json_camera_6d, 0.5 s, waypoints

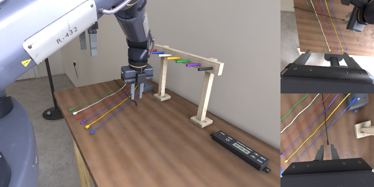R -17 7 707, -6 84 53, 93 -15 35, 22. L -186 -158 641, -2 90 43, 52 38 -76, 110. Camera 1190, 2 -90 -43
{"right": {"position": [-0.017, 0.007, 0.707], "rotation": [-0.373, -0.515, 0.772, 0.926, -0.152, 0.346], "gripper": 0.022}, "left": {"position": [-0.186, -0.158, 0.641], "rotation": [0.851, -0.208, 0.482, 0.524, 0.379, -0.762], "gripper": 0.110}}

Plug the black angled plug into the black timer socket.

{"right": {"position": [-0.016, 0.010, 0.710], "rotation": [-0.383, -0.517, 0.765, 0.922, -0.160, 0.353], "gripper": 0.022}, "left": {"position": [-0.185, -0.158, 0.640], "rotation": [0.851, -0.207, 0.483, 0.525, 0.380, -0.762], "gripper": 0.110}}
